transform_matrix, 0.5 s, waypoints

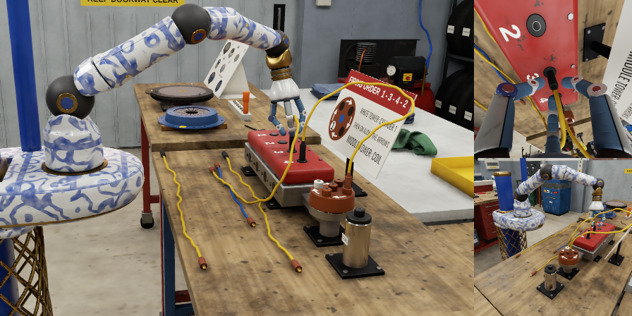R 659 115 1008, 16 -21 -96, 71 -65 26, 32, tips 0 -23 147, 21 12 146, -20 12 147. Base. Camera 150 -1378 1437, 22 92 -31, 97 -22 2
matrix: 0.682 0.714 0.159 0.659 0.730 -0.651 -0.210 0.115 -0.046 0.259 -0.965 1.008; gripper: 0.032; thumb: 0.000 -0.023 0.147; index: 0.021 0.012 0.146; middle: -0.020 0.012 0.147
base: 0.000 0.000 0.000

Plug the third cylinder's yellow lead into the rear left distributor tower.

matrix: 0.682 0.713 0.159 0.652 0.730 -0.651 -0.210 0.125 -0.046 0.259 -0.965 1.022; gripper: 0.030; thumb: 0.000 -0.024 0.147; index: 0.021 0.012 0.147; middle: -0.020 0.012 0.146
